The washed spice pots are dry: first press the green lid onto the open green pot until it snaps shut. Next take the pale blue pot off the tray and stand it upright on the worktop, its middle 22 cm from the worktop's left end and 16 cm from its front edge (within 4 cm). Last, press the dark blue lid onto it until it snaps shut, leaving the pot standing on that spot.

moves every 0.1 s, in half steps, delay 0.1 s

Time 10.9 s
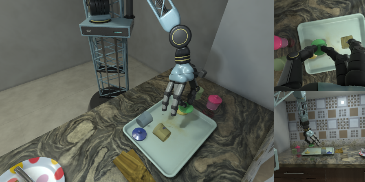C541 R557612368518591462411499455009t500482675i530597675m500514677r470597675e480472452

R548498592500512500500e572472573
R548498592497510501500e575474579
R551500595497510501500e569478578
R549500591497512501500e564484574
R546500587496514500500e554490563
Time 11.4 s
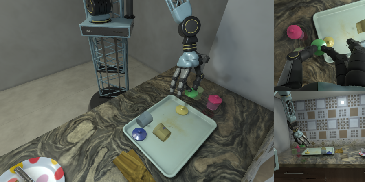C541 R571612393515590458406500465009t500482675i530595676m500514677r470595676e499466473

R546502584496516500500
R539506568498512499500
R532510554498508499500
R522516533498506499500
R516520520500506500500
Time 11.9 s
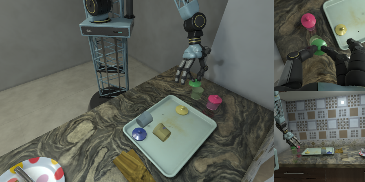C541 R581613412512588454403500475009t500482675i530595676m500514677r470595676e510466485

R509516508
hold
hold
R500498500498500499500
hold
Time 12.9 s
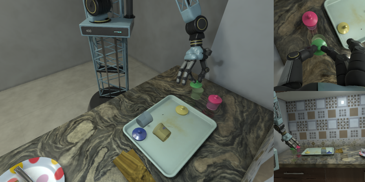C541 R584616410509587452403498478009t500482675i530595676m500514677r470595676e514470485

R506502480
R503502488
R500502488500500500500
R502500489503500499500
R503500492511500502500
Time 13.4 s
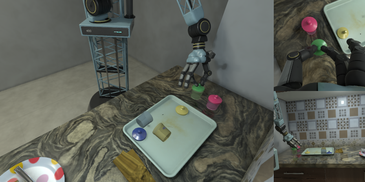C541 R585617405508586450403496478009t500482675i530595676m500514677r470595676e515472482

R501502491517500504500e468512446
R500504488517500504500e471516448
R502506494513500501500e478516457
R501508498509500501500
R498512499
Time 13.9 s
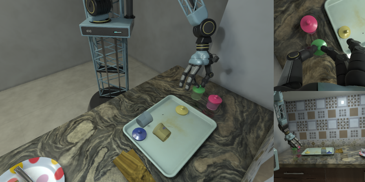C541 R586619403506592461403497477009t500482675i530595676m500514677r470595676e509476471

R498514499
R499518502
hold
hold
hold
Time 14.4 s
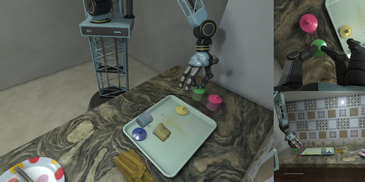C541 R586620403506592461403497477009t500482675i530595676m500514677r470595676e509476470

R499506502t500505498m500490496
R499498502t500501500m500499500
R498498499t500499500m500501500
hold
Rt500499500
Rt500499500i500502499m500501500r500502499
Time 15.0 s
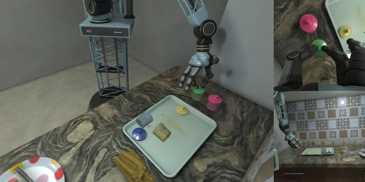C541 R585619403506592462403497477013t500480675i530595676m500516678r470595676e508476470

R499500502t500495500i500504498m500505500r500504498
Rt500492500i500516492m500508500r500516492
R500498500t500497500i500520489m500502500r500520489
R497482498497504501500t500497500i500516490m500503500r500516490
R489462495494508501500t500498500i500513490m500502500r500513490
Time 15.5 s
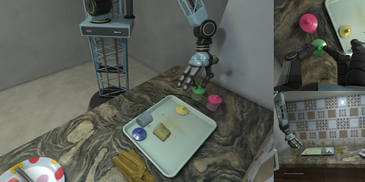C541 R585619403505592462403496478023t500475675i530612667m500521678r470612667e508475471

R471452486492512502500t500494500i500509492m500506500r500509492e494468527
R448458474491516503500t500498500i500507494m500502500r500507494e493468529
R443474470488522504500t500496500m500504500
R451488473483528504500m500502500
R451496476482532505500t500494500i500501499m500505500r500501499
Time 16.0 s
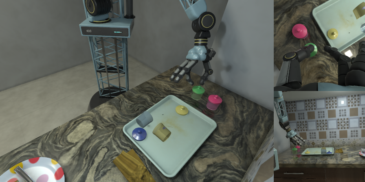C541 R574609397497588453400493494032t500470675i530624657m500526678r470624658e509469479

R443500470481532507500t500498500m500502500
R429502462480532506500t500496500m500505500
R423504457480532506500t500498500m500502500e532516521
R420506458481530507500t500495500m500505500e532522516
R420506458481530507500t500498500m500502500e528524508
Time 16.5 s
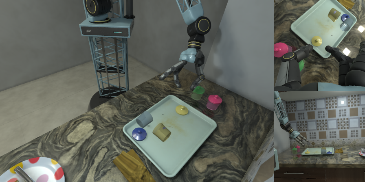C541 R556609387478579442404491525042t500466675i530624657m500531678r470624657e516472484

R418504457480532506500t500495500m500504500
R421506456480532506500t500498500m500502500
R429506459481532507500t500495500m500505500
R437508464481532507500t500498500m500502500
R447508471480530506500t500495500m500504500
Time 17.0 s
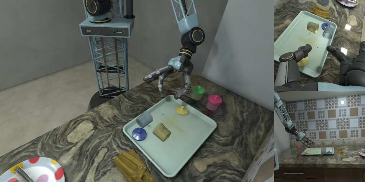C541 R535610376456567440416493554052t500461676i530624657m500536678r470624657e522481482

R454510475482528505500t500498500m500501500e530548493
R450518470485524505500t500495500m500504500
R439528461491518503500t500493500m500507500
R446532465493512503500t500492500m500508500
R466528478493508503500t500495500
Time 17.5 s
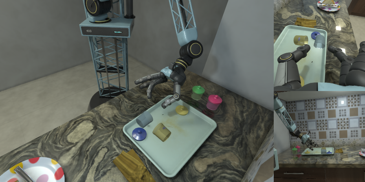C541 R520616367441557443430498572064t500455675i530624657m500542678r470624657e526493476

R488518492494504501500
hold
hold
hold
hold
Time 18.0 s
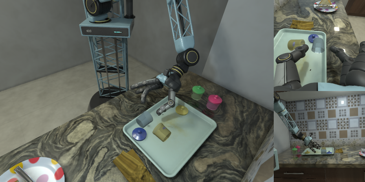C541 R517619365439555443432500574071t500451675i530624657m500546678r470624657e527496475

hold
R494518491503500502500t500501500
R487536482505498503500m500499500
R485544479t500503500i500499502m500495499r500499502e506536480
R486538481502498501500t500501500i500501500m500499500r500501500e507534485
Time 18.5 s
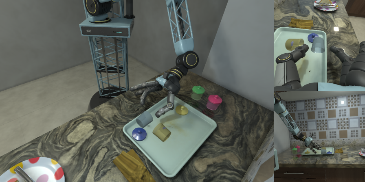C541 R515624363438555444432497573071t500452675i530624657m500546678r470624657e528501472

R487534487t500503500i500499501m500497500r500499501
R489526488t500502500i500499500r500499500
R493516493t500505500m500495500
R497506498t500508500i500503497m500495500r500503497
R498504499t500510500m500495500
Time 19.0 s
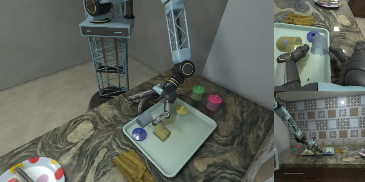C541 R513631360438555444431496573062t500456676i530619662m500541678r470619662e528506469

R498504499t500505500m500495500
Rt500499500m500499500
Rt500502500i500503497m500493499r500503497
Rt500507499i500499500m500488498r500499500
Rt500510498i500495504m500485497r500495504
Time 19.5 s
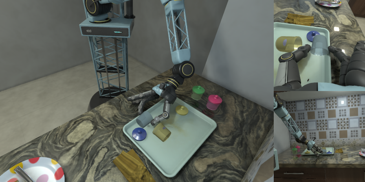C541 R513631359438555444431496573054t500460676i530619662m500537678r470619662e528506469

R500496500i500494505r500494505
R501476503506496499500t500511498i500495503m500485497r500495503
R505452508512494496500i500497502r500497502
R519434529516492494500i500497502r500497502
R534436548518490495500i500494504r500494504e468416524
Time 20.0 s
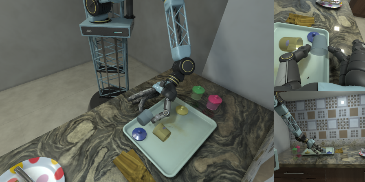C541 R514625361441560445429494570052t500461676i530610669m500537678r470610669e523495470

R537454545523488494500e461428513
R526476533530486491500e445440489
R517488525534484488500e437448476
R521490530534482488500
R532492542533484490500
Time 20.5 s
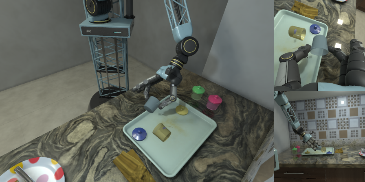C541 R522616372453576455419484556052t500461676i530604672m500537678r470604672e509479469

R536496547533484490500
R539496551534484488500
R541496555534484488500
R544496557534484488500
R544500557534484491500
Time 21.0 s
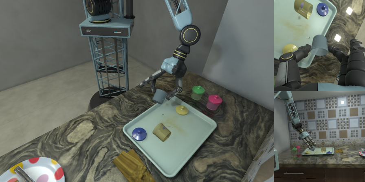C541 R533615386467590473410478537052t500461676i530604672m500537678r470604672e497472463

R544500557533484490500e450504459
R544498557534484488500e442512446
R543498556534484488500e439524439
R543500556534484488500e440536435
R543500556535484489500e443546433
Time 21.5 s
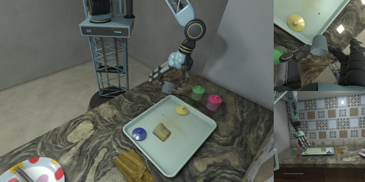C541 R545615402478597497404478515052t500461676i530604672m500537678r470604672e483476450

R542498553535484489500e455552438
R537500545534484488500e459562438
R532504539534484488500e462568440
R524506532534484488500e462578440
R523508527534484488500e469584444
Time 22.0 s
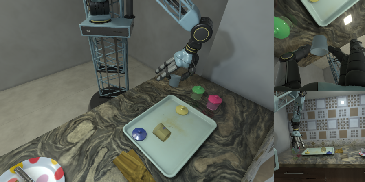C541 R556615416485596523401486493052t500461676i530604672m500537678r470604672e473492435

R524512530530486491500e481582455
R528518534523490494500e492578464
R528528537520492494500
R524538532518492495500
R515540521515494495500
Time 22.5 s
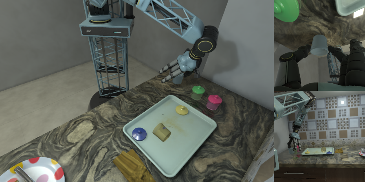C541 R563620425488589543402496480052t500461676i530604672m500537678r470604672e472512426

R508534510512496496500
R502520501
hold
hold
hold
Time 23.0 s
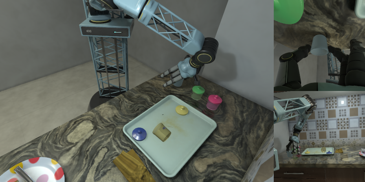C541 R565626427488586549403500477052t500461676i530604672m500537678r470604672e473518425

hold
R499504502
R499510502
R500512500
R500510500
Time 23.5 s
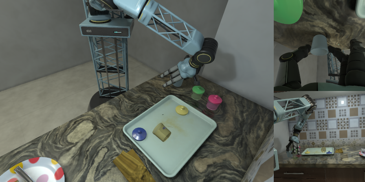C541 R565627427488586549403500477052t500461676i530604672m500537678r470604672e473519425

R500510500
R498510499
R500512500
R500500500
hold
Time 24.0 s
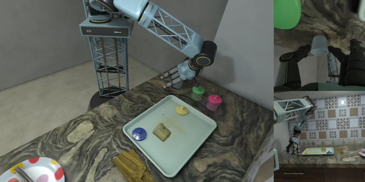C541 R565630427488586549403500477052t500462676i530604672m500537678r470604672e473520424

hold
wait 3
Rt500509498
R499500502t500504499m500493499
R499502502500498500500t500499500m500500501
Rm500501500
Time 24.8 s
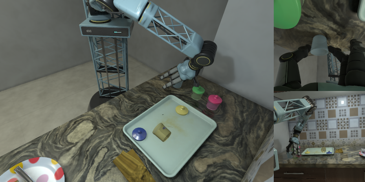C541 R565629427488586549403500476054t500461676i530604672m500538678r470604672e473520424

hold
Rt500499500m500501499
Rt500498500m500501500
Rt500494500i500503498m500505500r500503498
Rt500491500i500511492m500508500r500511492
Rt500492500i500512492r500512492
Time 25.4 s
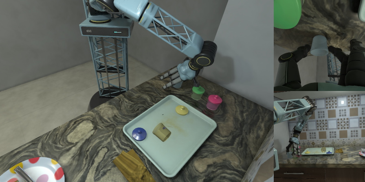C541 R565630427488586549403500476061t500457676i530606671m500541678r470606672e474520424

R499484497498500499500i500512491r500512491
R499462490496502500500i500511491r500511491
R491442477494502498500
R479430463492500497500t500501500i500506495m500499500r500506495
R464434448488500497500m500498500
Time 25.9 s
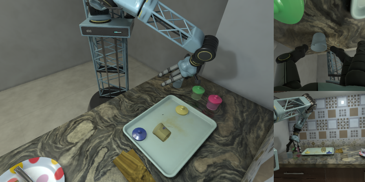C541 R563621423489588546403500477073t500451676i530623659m500547678r470623659e469512425

R452452441481502497500t500505500i500498501m500493500r500498501
R445472438476502497500t500502500i500499500m500499500r500499500
R438484434474502495500t500501500i500501499m500499500r500501499e446440513
R433492431474502495500t500504500i500501499m500495500r500501499
R429496429476502497500t500502500i500501499m500498500r500501499
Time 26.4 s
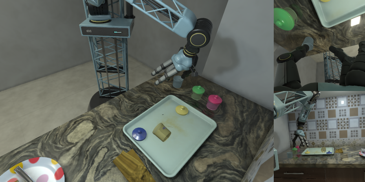C541 R549611406493596527402499478067t500453676i530624657m500544678r470624657e455497428

R429498429477502495500t500505500m500495500
R429500429477502495500t500505500m500496500
R428500430479502496500m500495500
R428500430479502496500t500505500m500495500
R429500429479502496500t500505500m500495500
